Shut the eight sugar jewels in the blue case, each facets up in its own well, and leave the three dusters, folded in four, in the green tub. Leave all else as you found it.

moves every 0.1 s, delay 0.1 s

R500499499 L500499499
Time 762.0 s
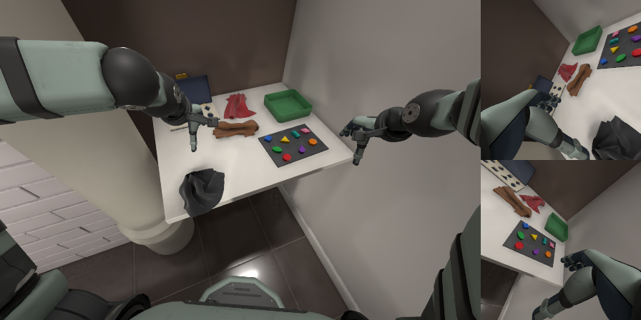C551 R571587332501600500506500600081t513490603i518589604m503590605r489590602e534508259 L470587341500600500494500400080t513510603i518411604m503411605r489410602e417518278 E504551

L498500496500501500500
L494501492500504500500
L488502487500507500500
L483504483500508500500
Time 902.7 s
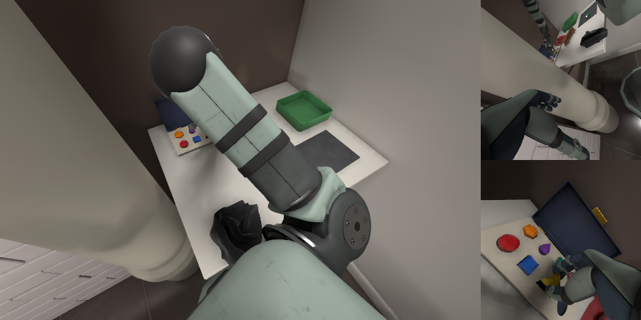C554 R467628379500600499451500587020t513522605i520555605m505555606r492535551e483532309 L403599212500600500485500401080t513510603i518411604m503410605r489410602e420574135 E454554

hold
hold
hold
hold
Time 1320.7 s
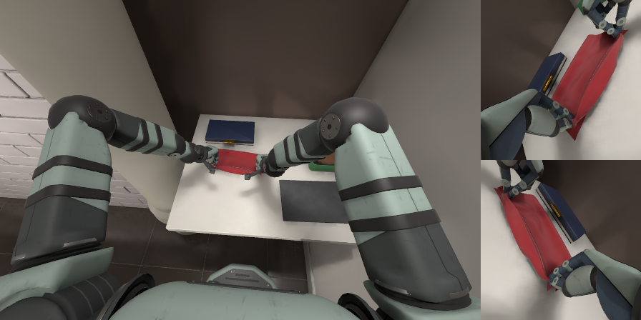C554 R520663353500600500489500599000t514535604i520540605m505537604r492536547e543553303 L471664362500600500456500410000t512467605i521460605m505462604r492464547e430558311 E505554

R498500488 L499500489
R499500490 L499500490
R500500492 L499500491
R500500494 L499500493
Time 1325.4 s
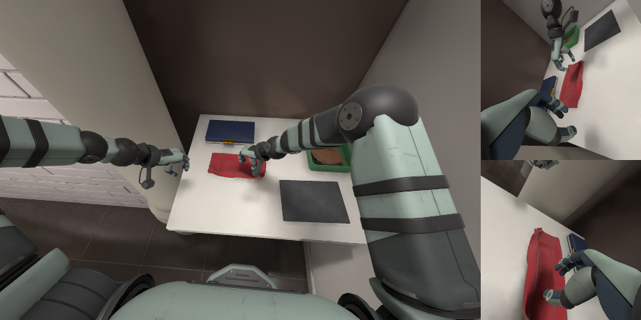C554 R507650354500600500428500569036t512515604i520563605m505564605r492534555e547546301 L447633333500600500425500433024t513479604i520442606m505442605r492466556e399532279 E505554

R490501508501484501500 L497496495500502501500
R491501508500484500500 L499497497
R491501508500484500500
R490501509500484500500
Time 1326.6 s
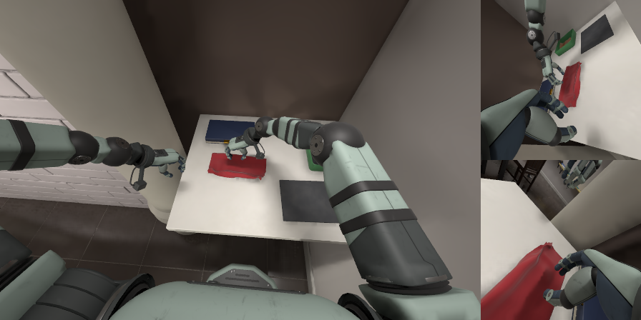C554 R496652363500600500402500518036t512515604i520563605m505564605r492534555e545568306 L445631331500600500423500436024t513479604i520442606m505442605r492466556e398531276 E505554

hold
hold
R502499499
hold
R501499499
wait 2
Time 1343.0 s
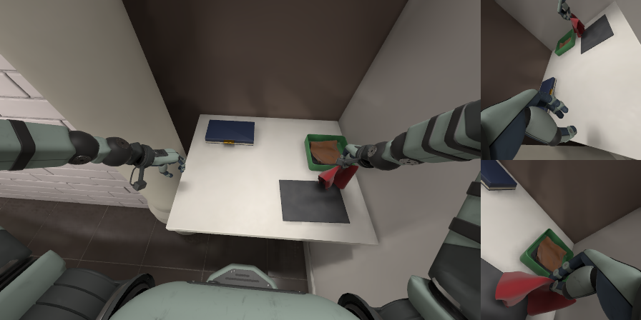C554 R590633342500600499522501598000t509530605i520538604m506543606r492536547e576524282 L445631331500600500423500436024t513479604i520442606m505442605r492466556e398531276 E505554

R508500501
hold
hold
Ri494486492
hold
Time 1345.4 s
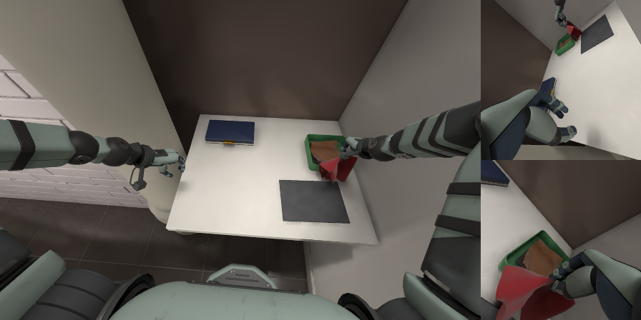C554 R596638356501600505514495599000t509530605i520538604m506543606r492536547e581534288 L445631331500600500423500436024t513479604i520442606m505442605r492466556e398531276 E505554

R502505516503498500500
R502505515503498500500
R503505515503499499500
R502504513502499499500
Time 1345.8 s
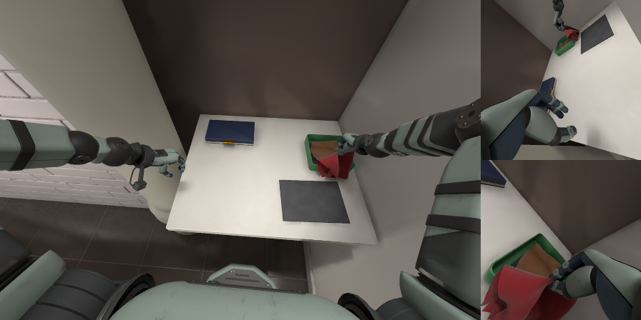C554 R597641363501600509511491599000t509530605i520538604m506543606r492536547e582540291 L445631331500600500423500436024t513479604i520442606m505442605r492466556e398531276 E505554

R501503511502498500500
R501502508
R501501505
R501501501501500500500
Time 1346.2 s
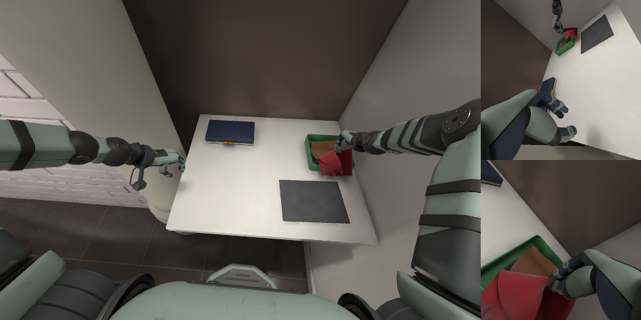C554 R598642368501599511510489599000t509530605i520538604m506543606r492536547e583544293 L445631331500600500423500436024t513479604i520442606m505442605r492466556e398531276 E505554

R500500499
hold
hold
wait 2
R500499500500501500500
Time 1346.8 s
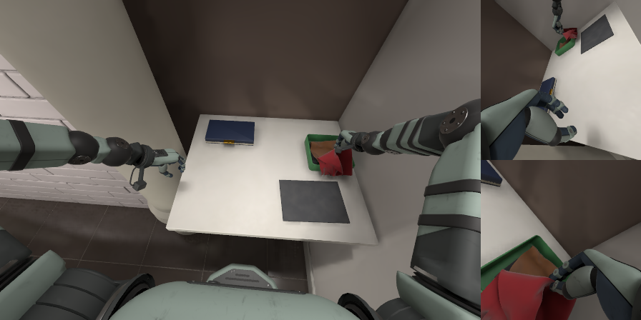C554 R598643368501599512510488599000t509530605i520538604m506543606r492536547e583545294 L445631331500600500423500436024t513479604i520442606m505442605r492466556e398531276 E505554

R501500501500503500500
R501501501500506500500
R500501502501507500500
R500502503501509499500
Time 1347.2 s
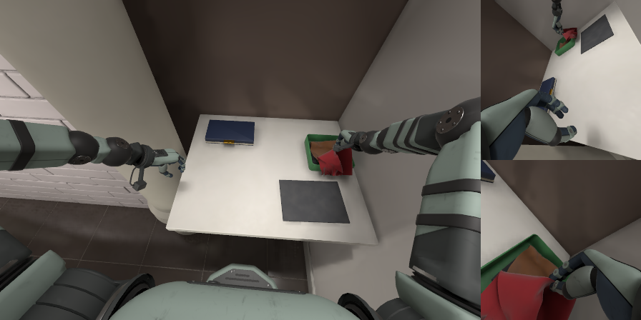C554 R598643369502599512516488598000t509530605i520538604m506543606r492536547e582545294 L445631331500600500423500436024t513479604i520442606m505442605r492466556e398531276 E505554

R501503503500511499500
R501502504500511500500
R501502505501511500500
R502503505501510499500
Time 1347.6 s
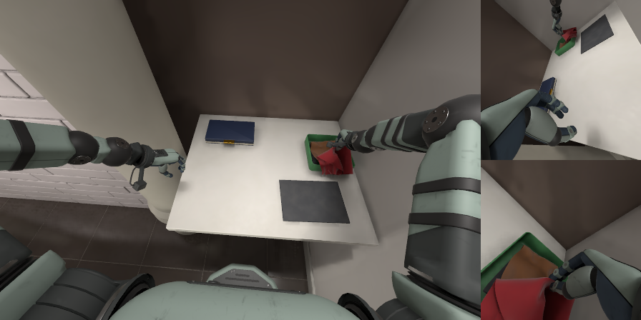C554 R598644371504599512531487594000t509530605i520538604m506543606r492536547e579546296 L445631331500600500423500436024t513479604i520442606m505442605r492466556e398531276 E505554

R502503505501509499500
R502503506501509499500
R501502507501508499500
R502503507501507499500
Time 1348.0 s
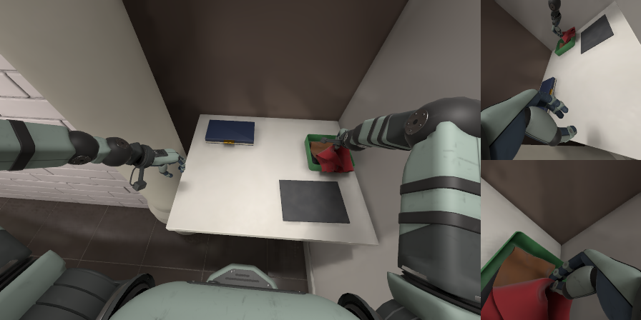C554 R599646375507599513544485589000t509530605i520538604m506543606r492536547e575549299 L445631331500600500423500436024t513479604i520442606m505442605r492466556e398531276 E505554

R503503507501507500500
R502502506501506500500
R502501505501505499500
R502501504501504499500
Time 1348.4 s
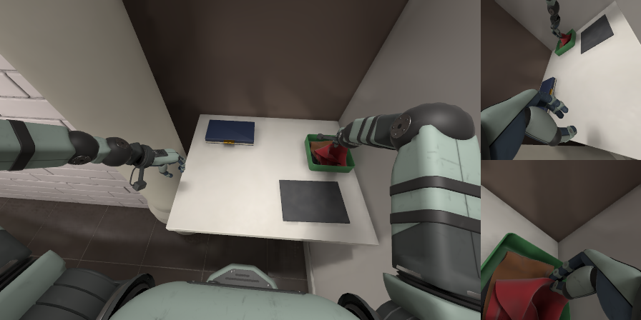C554 R600647378509599513552484584000t509530605i520538604m506543606r492536547e573553301 L445631331500600500423500436024t513479604i520442606m505442605r492466556e398531276 E505554

R501501502501502500500
hold
hold
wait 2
R500495497500499499500
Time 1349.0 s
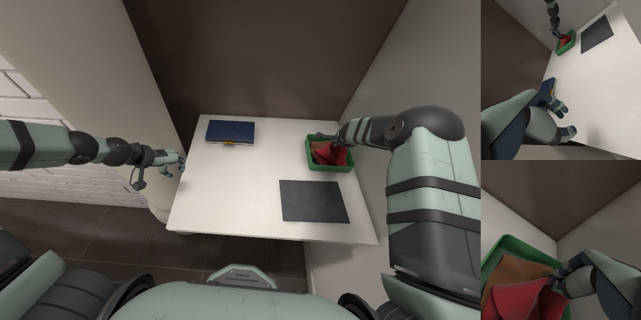C554 R600648379509599514554483582000t509530605i520538604m506543606r492536547e572555302 L445631331500600500423500436024t513479604i520442606m505442605r492466556e398531276 E505554

R499491496499497498500
R497485496499495497500
R496481494498493497500
R496477495498492496500
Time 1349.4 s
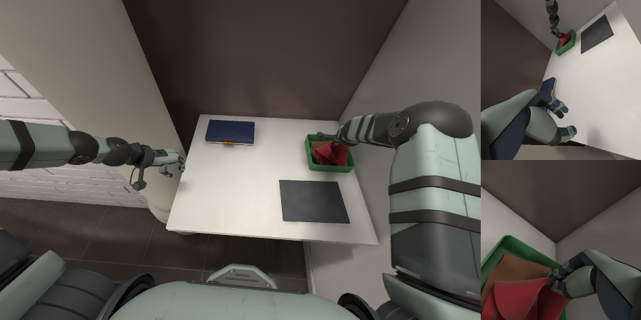C554 R600644378511598514550483585000t509530605i520538604m506543606r492536547e571552300 L445631331500600500423500436024t513479604i520442606m505442605r492466556e398531276 E505554

R495474496498490494500
R494473498498490493500
R493473501498490493500
R492476505499490494500
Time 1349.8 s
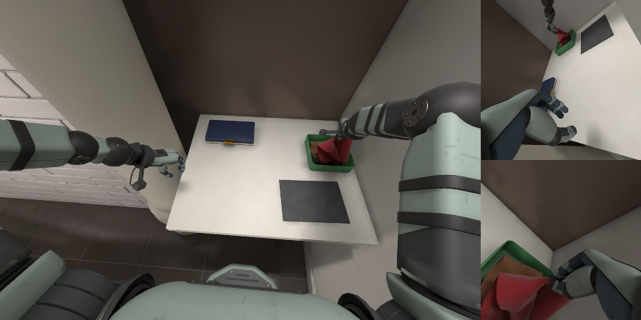C554 R598634377518598513536482591000t509530605i520538604m506543606r492536547e569542297 L445631331500600500423500436024t513479604i520442606m505442605r492466556e398531276 E505554

R491479509499490494500
R489483513500490493500
R488486517501491494500
R487489520501491494500
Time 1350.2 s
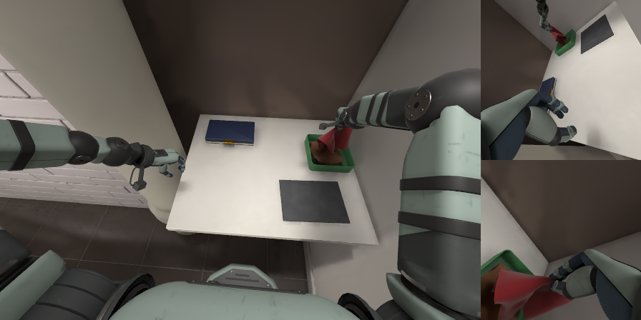C554 R594624381526595515519480596000t509530605i520538604m506543606r492536547e565538296 L445631331500600500423500436024t513479604i520442606m505442605r492466556e398531276 E505554

R485491523502491494500
R484493524502491495500
R485495523502491495500
R485497523502492495500
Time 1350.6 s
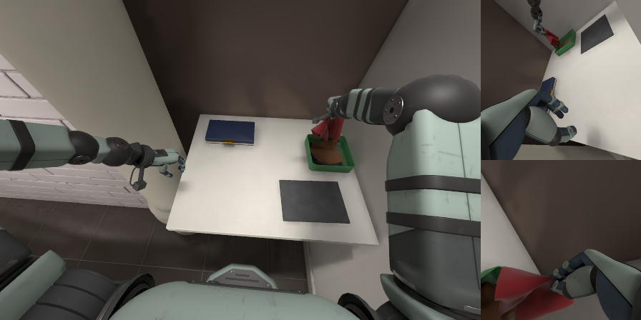C554 R587620392532593520504477597000t509530605i520538604m506543606r492536547e561542299 L445631331500600500423500436024t513479604i520442606m505442605r492466556e398531276 E505554

R484499523502492496500
R483500523502492496500
R484502522501493496500
R486502519501494497500
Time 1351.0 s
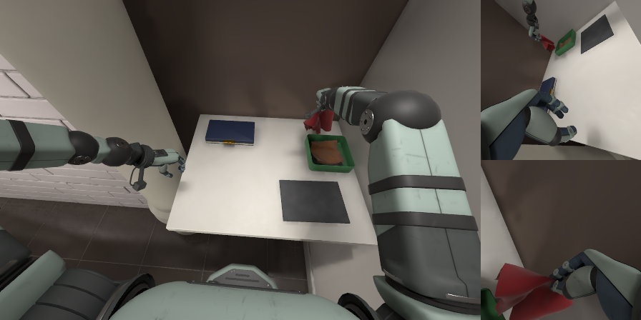C554 R580620403535590527491475596000t509530605i520538604m506543606r492536547e558550302 L445631331500600500423500436024t513479604i520442606m505442605r492466556e398531276 E505554

R488501516501495498500
R492500511501496498500
R495500507501497499500
R497500503
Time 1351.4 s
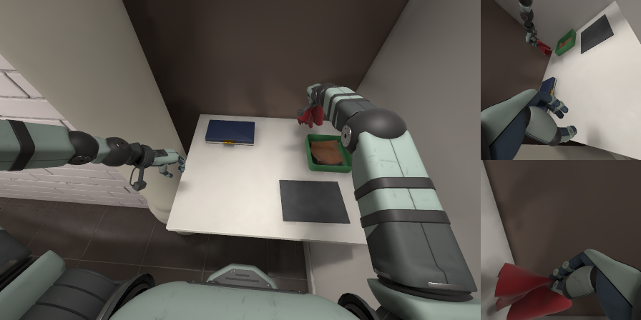C554 R574620410537588530482475595000t509530605i520538604m506543606r492536547e556560305 L445631331500600500423500436024t513479604i520442606m505442605r492466556e398531276 E505554

hold
R501499498501500500500
R501499497
hold
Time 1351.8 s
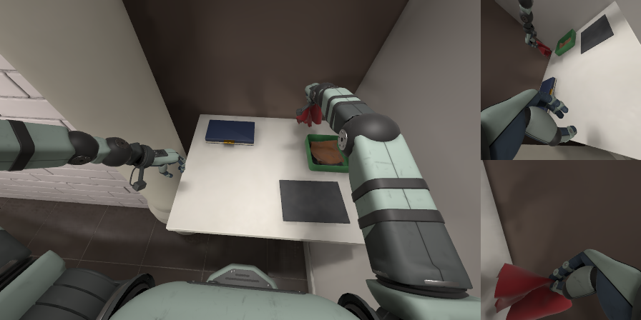C554 R574621412537588531481474595000t509530605i520538604m506543606r492536547e556562305 L445631331500600500423500436024t513479604i520442606m505442605r492466556e398531276 E505554

hold
hold
hold
hold
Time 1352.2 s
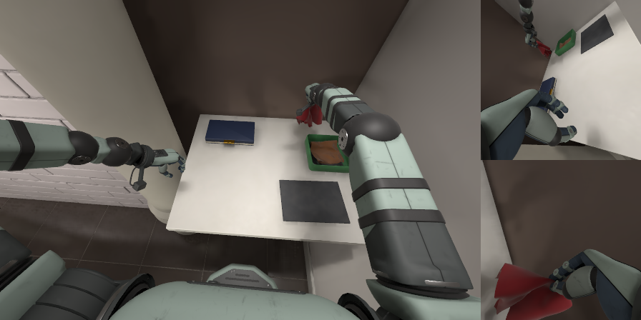C554 R574621412537588531481474595000t509530605i520538604m506543606r492536547e556562305 L445631331500600500423500436024t513479604i520442606m505442605r492466556e398531276 E505554

R502499497
hold
hold
hold
hold
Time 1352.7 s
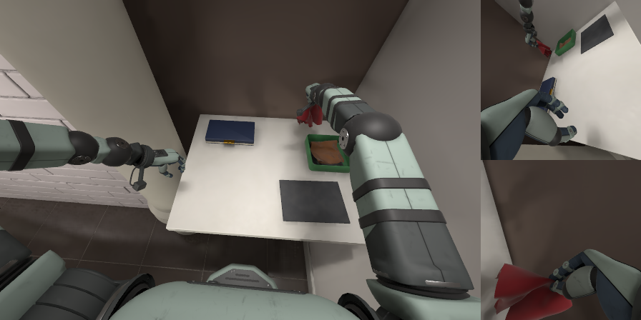C554 R574621412537588531481474595000t509530605i520538604m506543606r492536547e556562305 L445631331500600500423500436024t513479604i520442606m505442605r492466556e398531276 E505554

hold
hold
hold
hold
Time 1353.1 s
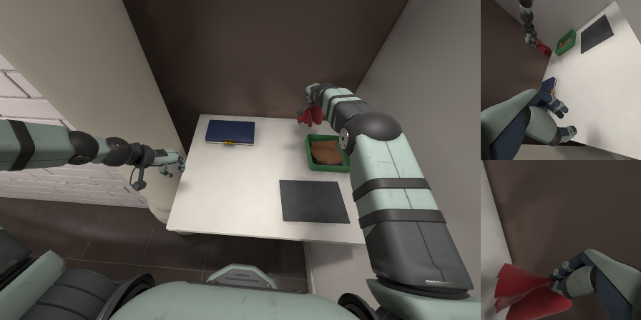C554 R574621412537588531481474595000t509530605i520538604m506543606r492536547e556562305 L445631331500600500423500436024t513479604i520442606m505442605r492466556e398531276 E505554

R497498494499500501500 L504499499499500499500t500502500i500498500m500498500
R494498490499500502500 L507498500499499497500t500505500i500495500m500495500
R491496486499501503500 L510497501498498496500t500508500i500492500m500491500
R488496482498501504500 L514497502497498496500t500510500i500490500m500490500
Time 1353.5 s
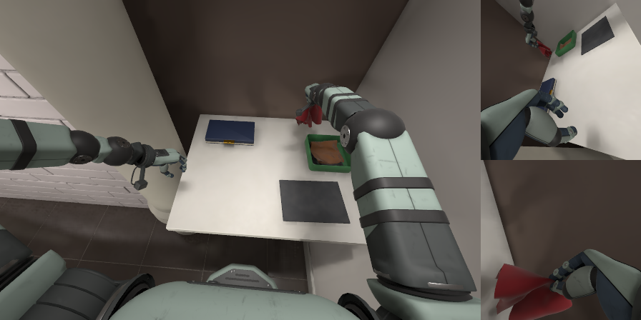C554 R572620410535588531481475595000t508530605i520538604m506543606r492536547e556559305 L446631331502600499424501435028t513481604i520440606m505440605r492466556e398531276 E505554

R485495478497501505500 L518496503497498494500t500511500i500489500m500489500
R482496475496501506500 L521496503497497493500t500510500i500490500m500491500
R481496473496501506500 L522495503496496493500t500507500m500494500
R483497473497502506500 L522495504496496493500
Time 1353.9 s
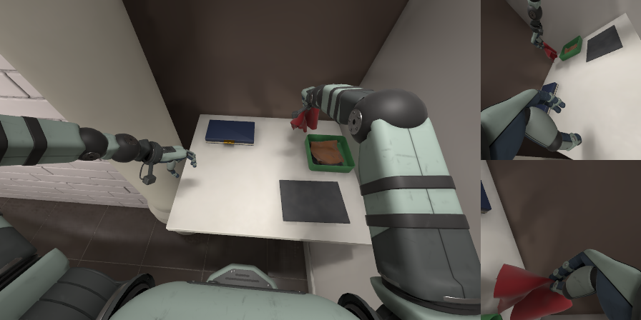C554 R565619401529592526485477596000t508530605i520538604m506543606r492536547e553547301 L454630333511599494426504432053t513493604i520427606m505427605r492466556e399533280 E505554

R484498472496502506500 L522496504496497492500
R485499472496502506500 L522496504496497492500
R486501472496502506500 L522495504496496493500
R486502471496502506500 L522495504496496493500
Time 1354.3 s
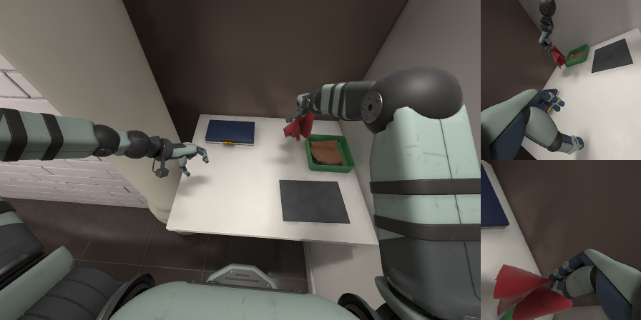C554 R558619389522595521489481598000t508530605i520538604m506543606r492536547e551537296 L464628335522597489431507428060t513497604i520424606m505425605r492466556e401535284 E505554

R487502471496502506500 L522496503496497492500
R487502471496502507500 L522496503496497492500
R487502471496502507500 L522496504497496493500
R487503470496502506500 L522496504497496493500
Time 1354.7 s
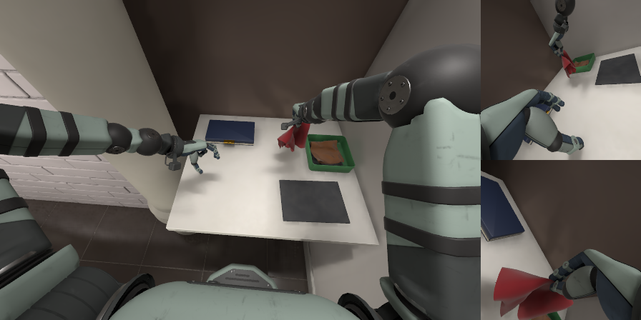C554 R551620377513598515494486599000t508530605i520538604m506543606r492536547e550529292 L474627337534593484436510424060t513497604i520424606m505425605r492466556e404538289 E505554

R487503471496502506500 L522496503496497493500
R487503471496502506500 L522496503496497492500
R487502471496502506500 L522496504496496492500
R487502471497502506500 L521496504496496493500
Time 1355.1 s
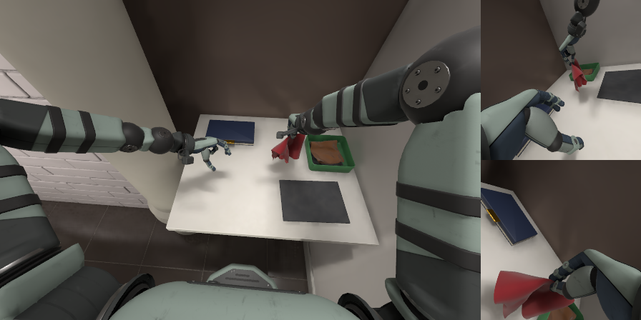C554 R545622364504600509498491600000t508530605i520538604m506543606r492536547e550524287 L484625339545587481441512420060t513497604i520424606m505425605r492466556e406541293 E505554

R487503471496502506500 L521496503496497493500
R487503472496502506500 L522496503496497493500
R489502475497502506500 L519497503497497493500
R491502479497502505500 L516498502498497495500
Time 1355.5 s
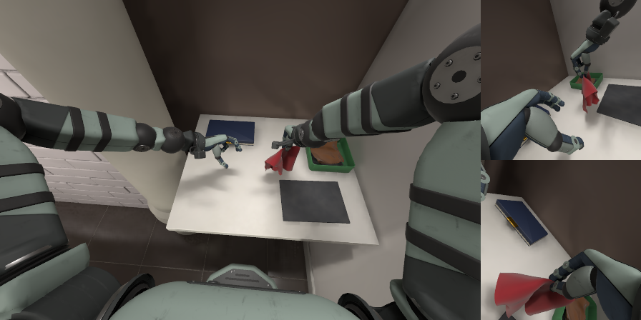C554 R538623352495600503502497600000t508530605i520538604m506543606r492536547e551520283 L493623341555580478447513416060t513497604i520424606m505425605r492466556e410544298 E505554

R493501484498501503500 L512498501498498496500
R495500488498501502500 L508498501499498497500
L504498500
hold
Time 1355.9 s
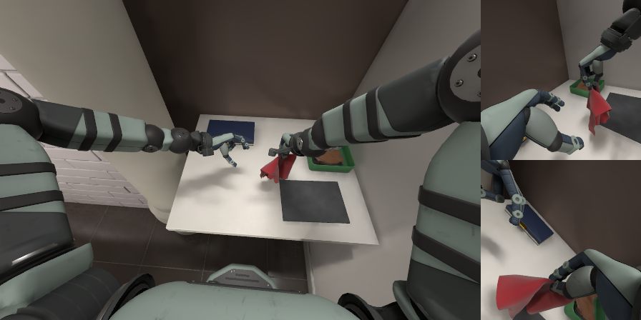C554 R535624345490599500504500600000t508530605i520538604m506543606r492536547e551518281 L499623342561576478451514414060t513497604i520424606m505425605r492466556e412546300 E505554

L501499498500500500500
hold
L500500499
hold
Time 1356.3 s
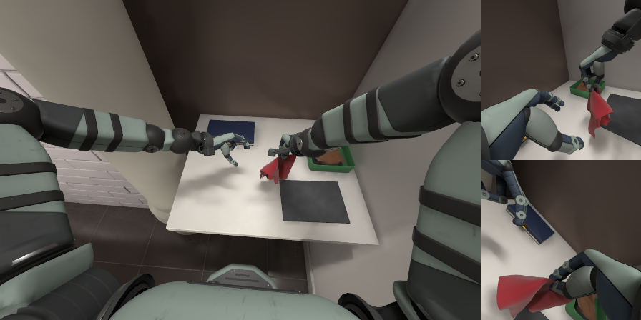C554 R535624345490599500505501600000t508530605i520538604m506543606r492536547e551518281 L499622342561576478451514414060t513497604i520424606m505425605r492466556e412546300 E505554

R500500499
hold
hold
hold
hold
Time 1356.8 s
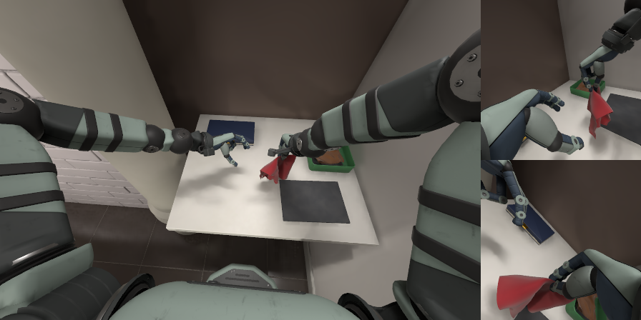C554 R534624345490599500505501600000t508530605i520538604m506543606r492536547e551518281 L499623342561576478451514414060t513497604i520424606m505425605r492466556e412546300 E505554

hold
hold
hold
hold
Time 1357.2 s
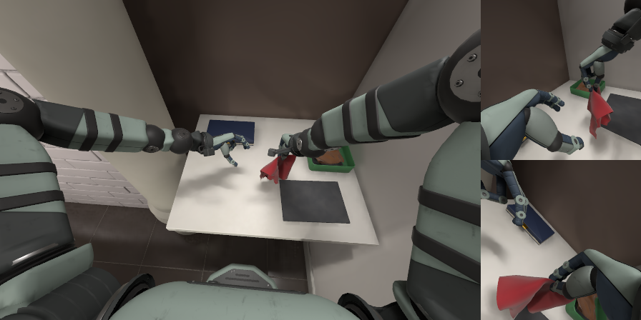C554 R534624345490599500505501600000t508530605i520538604m506543606r492536547e551518281 L499623342561576478451514414060t513497604i520424606m505425605r492466556e412546300 E505554

R505498504501501500500 L499499498500501501500
R510497509502502500500 L496499497501501502500
R515496513502504500500 L493500497502501502500
R520495518503506500500 L491500496502501503500
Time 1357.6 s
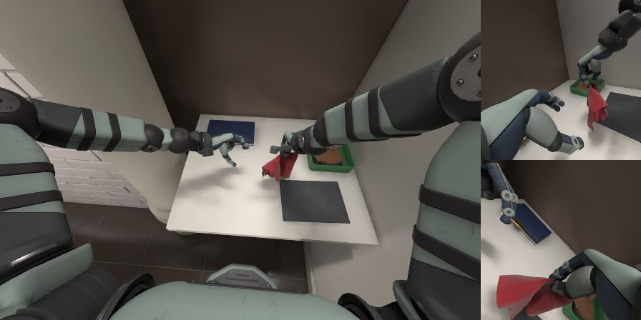C554 R537623348490599502507499600000t508530605i519538604m506543606r492536547e552518282 L498623342560577478450514414060t513497604i520424606m505425605r492466556e412546300 E505554

R526494524504507499500 L488500495502501505500
R530493527505508499500 L486500495503501505500
R532492529505509499500 L485500495503501505500
R532492529505509499500 L485500495503501506500
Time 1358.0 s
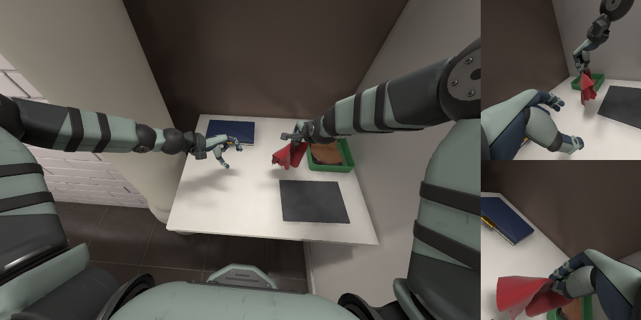C554 R549621359491599509518493598000t508530605i519538604m506543606r492536547e555521284 L492623340554582480448514416060t513497604i520424606m505425605r492466556e409543297 E505554

R531494528505508499500 L485500494503502506500e493496493
R530494528505508499500 L485501494503502505500
R529496528505507499500 L486500494503502505500
R528497527505507499500 L485501495503501506500
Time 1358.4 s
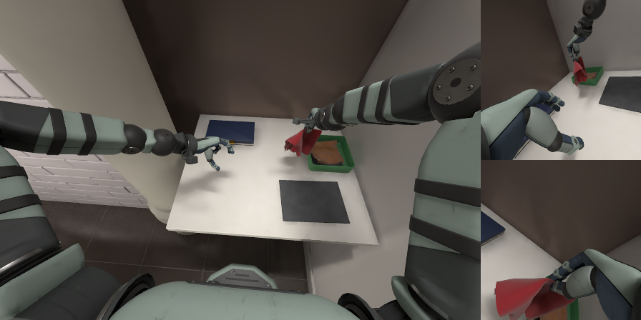C554 R562618373494598516530486594000t508530605i519538604m506543606r492536547e559526288 L485624338547586482445513418060t513497604i520424606m505425605r492466556e405541293 E505554

R528498527506507499500 L485500495503501506500
R527499526506507498500 L485500494503502506500
R526500526506507498500 L485500494503502505500
R526500526506507498500 L485500495503502505500
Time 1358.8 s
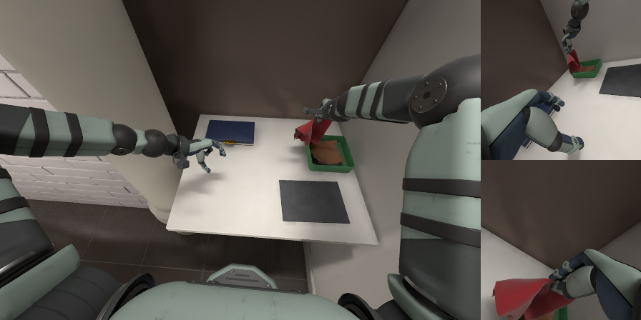C554 R574618385498597524539478589000t508530605i519538604m506543606r492536547e562533293 L477625336539591486442512420060t513497604i520424606m505425605r492466556e403538289 E505554

R527500526506507498500 L485501495503501506500
R527500526506506499500 L485501494503501506500
R525502523505506499500 L486500494503502505500
R522503521504505498500 L485500495504502505500
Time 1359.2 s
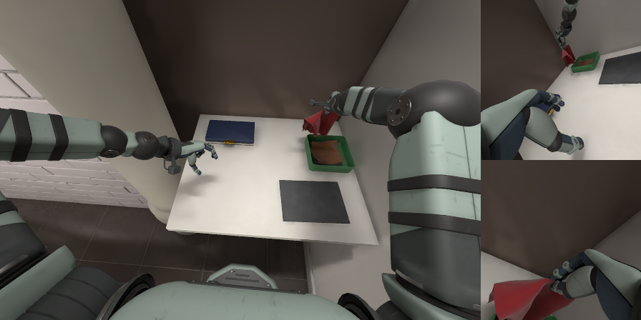C554 R586618397503595532547470583000t508530605i519538604m506543606r492536547e564543299 L471625334531594489439511421060t513497604i520424606m505425605r492466556e401536285 E505554

R517506518504504498500 L485501494503501506500
R515508515503503499500 L485501494503501506500
R512508510502502500500 L487500495503501505500
R508508506502501500500 L490500495502501504500
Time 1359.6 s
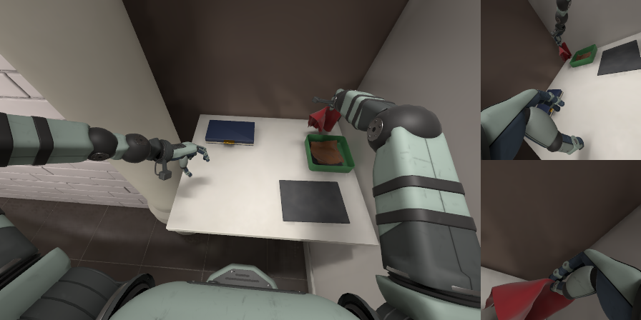C554 R594621406507593536551466579000t508530605i519538604m506543606r492536547e566556303 L464626333523597493437510423060t513497604i520424606m505425605r492466556e399534281 E505554

R505506503501501499500 L493500496501501503500
R504504501501501499500 L495499498501501502500
L497499498
R501501499
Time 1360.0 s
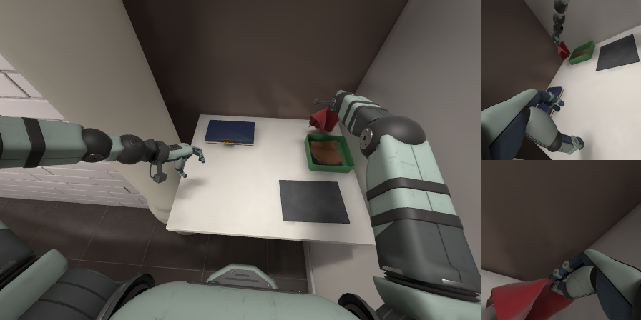C554 R596624408508593537551464578000t508530605i519538604m506543606r492536547e566563304 L460626332519598495435509424060t513497604i520424606m505425605r492466556e398533279 E505554

R500499498
hold
hold
hold
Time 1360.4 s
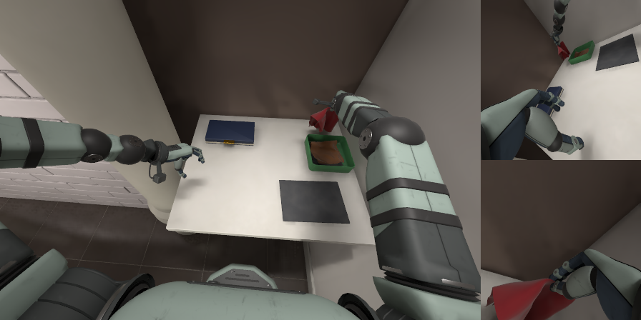C554 R596624408508592537552464578000t508530605i519538604m506543606r492536547e566563304 L460626332519598495435509424060t513497604i520424606m505425605r492466556e398533278 E505554

L500500499
hold
hold
hold
hold
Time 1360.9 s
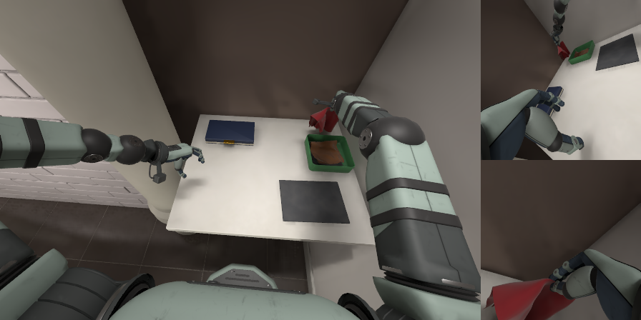C554 R596624408508592537551464578000t508530605i519538604m506543606r492536547e566563304 L460626332519598495435509424060t513497604i520424606m505425605r492466556e398533278 E505554

hold
R499500499
R498502500501500500500
R496505502501500499500
R495507503502500499500
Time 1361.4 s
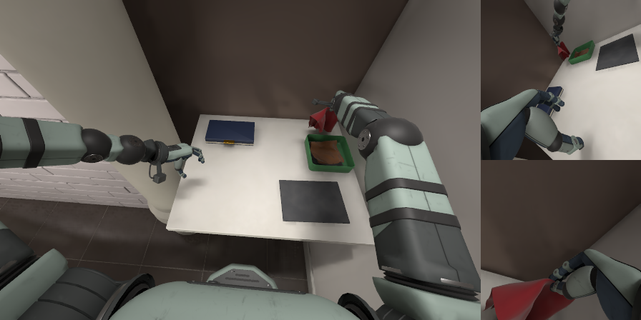C554 R595625408508592538551464578000t508530605i519538604m506543606r492536547e566564305 L460626332519598495435509424060t513497604i520424606m505425605r492466556e398533278 E505554

R494509503502500499500
R494511503502500499500
R495513501502500499500
R496514499
